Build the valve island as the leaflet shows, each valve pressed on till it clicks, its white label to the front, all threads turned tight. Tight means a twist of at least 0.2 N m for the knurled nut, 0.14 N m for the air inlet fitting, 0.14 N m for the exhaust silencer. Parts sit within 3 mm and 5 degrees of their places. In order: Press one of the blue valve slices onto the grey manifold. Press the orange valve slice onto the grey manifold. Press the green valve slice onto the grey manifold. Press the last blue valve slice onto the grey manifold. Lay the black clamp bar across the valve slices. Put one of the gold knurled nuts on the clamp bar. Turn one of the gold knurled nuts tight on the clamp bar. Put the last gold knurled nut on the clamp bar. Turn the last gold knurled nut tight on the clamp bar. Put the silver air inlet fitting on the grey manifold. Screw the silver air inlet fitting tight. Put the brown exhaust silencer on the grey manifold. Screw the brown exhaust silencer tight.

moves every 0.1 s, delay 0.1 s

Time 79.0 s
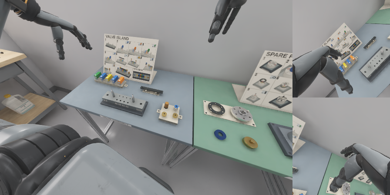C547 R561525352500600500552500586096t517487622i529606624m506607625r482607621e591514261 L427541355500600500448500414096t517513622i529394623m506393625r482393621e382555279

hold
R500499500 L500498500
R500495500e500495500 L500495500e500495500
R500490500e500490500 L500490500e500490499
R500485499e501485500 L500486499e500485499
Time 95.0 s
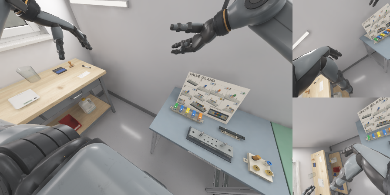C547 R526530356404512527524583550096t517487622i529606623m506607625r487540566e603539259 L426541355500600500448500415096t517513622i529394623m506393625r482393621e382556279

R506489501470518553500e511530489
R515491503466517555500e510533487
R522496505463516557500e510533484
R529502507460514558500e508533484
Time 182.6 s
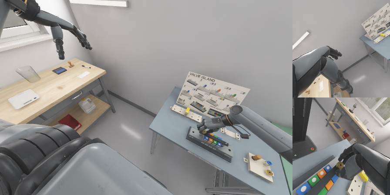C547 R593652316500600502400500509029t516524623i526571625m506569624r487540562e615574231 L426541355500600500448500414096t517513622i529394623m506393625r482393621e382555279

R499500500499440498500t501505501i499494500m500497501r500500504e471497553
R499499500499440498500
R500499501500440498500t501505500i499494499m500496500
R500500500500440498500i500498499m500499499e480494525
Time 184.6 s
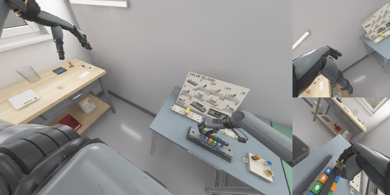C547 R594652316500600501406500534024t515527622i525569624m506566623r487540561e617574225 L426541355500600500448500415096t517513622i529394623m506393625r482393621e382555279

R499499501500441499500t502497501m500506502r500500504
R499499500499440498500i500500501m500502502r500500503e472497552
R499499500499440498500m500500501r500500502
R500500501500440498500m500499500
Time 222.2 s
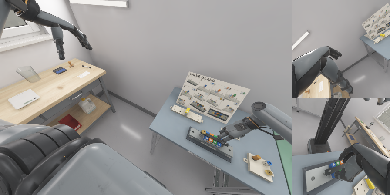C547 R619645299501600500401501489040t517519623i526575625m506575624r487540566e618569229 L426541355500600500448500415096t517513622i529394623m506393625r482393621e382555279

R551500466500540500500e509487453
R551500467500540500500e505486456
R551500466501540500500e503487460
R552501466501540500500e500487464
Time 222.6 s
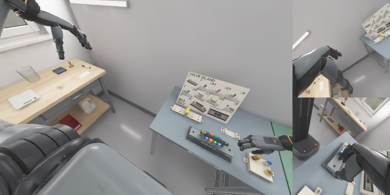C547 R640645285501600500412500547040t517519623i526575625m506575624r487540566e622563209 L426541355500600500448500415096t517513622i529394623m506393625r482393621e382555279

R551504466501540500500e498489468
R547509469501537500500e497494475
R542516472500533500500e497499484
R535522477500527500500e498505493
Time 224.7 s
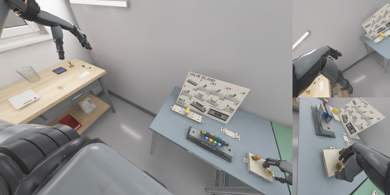C547 R672667264500600501479500598037t517520623i526574625m506573624r487540566e619571199 L426541355500600500448500415096t517513622i529394623m506393625r482393621e382555279

R500506500t500504500i500495500m500495500
R500504500i500495500m500495500
Rt500503500i500495500m500495500
Rt500503500i500495500m500495500
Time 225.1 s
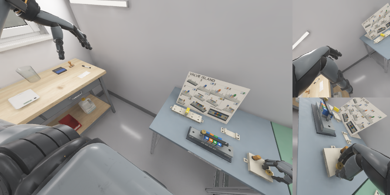C547 R672670264500600501479499598026t517524623i525567625m506566624r487540566e619573200 L426541355500600500448500415096t517513622i529394623m506393625r482393621e382555279

Rt500503500i500495500m500495500
Rt499500500i500497500m500495500
Rt500499500i500501500m500495500
Rt500505499i500497499m500499499
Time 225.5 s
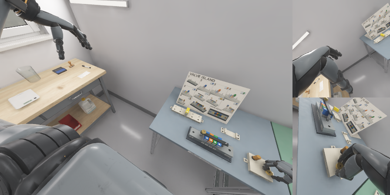C547 R672670264501600501479500598021t517525623i525563625m506561625r487540566e619573200 L426541355500600500448500415096t517513622i529394623m506393625r482393621e382555279

Rt501513497i500494498m500497498r500501498
Rt501515497i499493498m500496498r500500497
Rt501513497m500495498r500500497
R500499500i499492498m500494498r500500497
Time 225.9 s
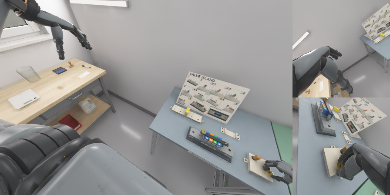C547 R672670264501600501479500598018t517527623i525563625m506561624r487540564e619573200 L426541355500600500448500415096t517513622i529394623m506393625r482393621e382555279

R500497500t502513497r500500497
R500492500r500500497
R500486500m500494497r500500497
R499476501500499500500t502514496i499491497
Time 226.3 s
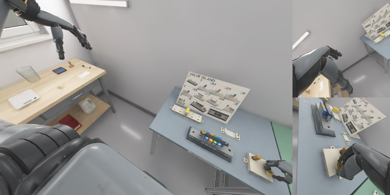C547 R672668264501600501479500598018t517527623i525563625m506561625r487540560e619572199 L426541355500600500448500415096t517513622i529394623m506393625r482393621e382555279

R498468501500497500500r500501498e504476489
R494463504500491500500t502515496r500501498e504475493
R489463508500484500500t502516495
R482468512500475501500t502517495i499490497m500493497r500501499
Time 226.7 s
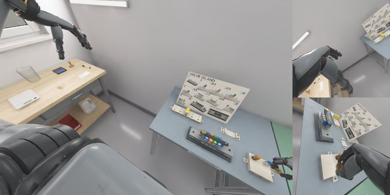C547 R670654266501600501470500595018t517527623i525563625m506560624r487541558e621563196 L427541355500600500448500415096t517513622i529394623m506393625r482393621e382555280

R476476515500467501500t502518495
R471486520499459500500r500501499
R467494523499453500500
R465498524499450501500e499512544
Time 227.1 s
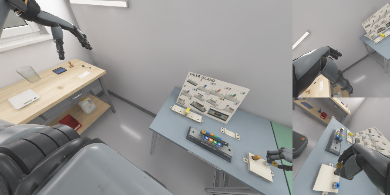C547 R660645273501600501427501568018t517528623i525563625m506560624r486542557e622562200 L426541355500600500448500415096t517513622i529394623m506393625r482393621e382555280

R465499524499449501500e497509548
R464500524499449500500e495508546
R463500524499449500500e492508543
R463500524499449500500e490507541
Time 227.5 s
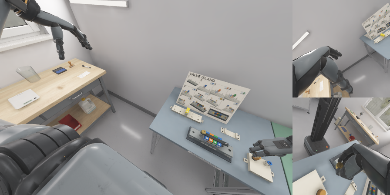C547 R645645282501600501400501500018t517528623i525563625m506560624r486542556e621566218 L426541355500600500448500414096t517513622i529394623m506393625r482393621e382555279

R464501524499449500500e488505538
R465503523499451499500e488504533
R467503521500454499500
R472503518500461500500
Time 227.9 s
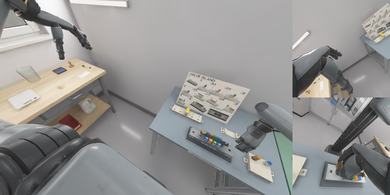C547 R630645292501600501426501433018t517528623i525563625m506560624r486542556e616568233 L426541355500600500448500415096t517513622i529394623m506393625r482393621e382555279

R478503514499469500500
R485504509499479500500
R491503506500487500500
R496501503500494500500
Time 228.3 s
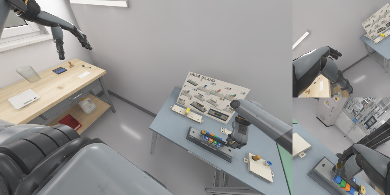C547 R622647298501600500458501409018t517528623i525563625m506560624r486542556e613570241 L427541355500600500448500415096t517513622i529394623m506393625r482393621e382555279

hold
R500500499
hold
hold
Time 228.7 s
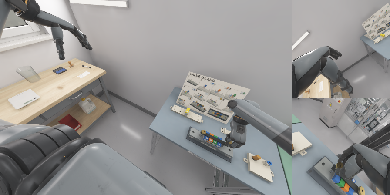C547 R621647298501600500462501408018t517528623i525563625m506560624r486542556e612570242 L426541355500600500448500415096t517513622i529394623m506393625r482393621e382555279

R500500500
R500501500
R499502500
R499502499
R499503499499500499500
R499504499
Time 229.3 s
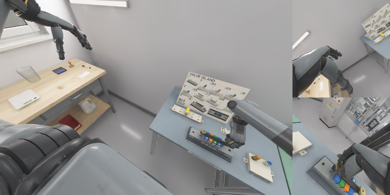C547 R621648298501600500462501408018t517528623i525563625m506560624r486542556e612571241 L426541355500600500448500415096t517513622i529394623m506393625r482393621e382555279

R499504500
R499504500
R500503500
R500503499
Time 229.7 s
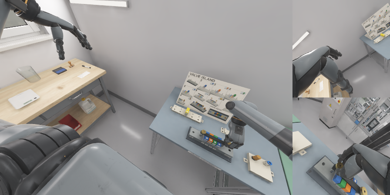C547 R621650298501600499461500408018t517528623i525563625m506560624r486542556e612572242 L426541355500600500448500415096t517513622i529394623m506393625r482393621e382555279

hold
hold
R500500500
hold
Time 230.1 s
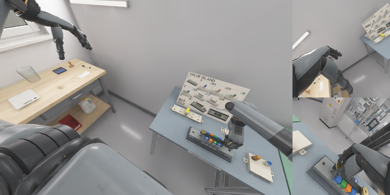C547 R621650298502600499461500408018t517528623i525563625m506560624r486542556e611572242 L426541355500600500448500415096t517513622i529394623m506393625r482393621e382555279

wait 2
R500500500
R500501500
R500502500
R500502499
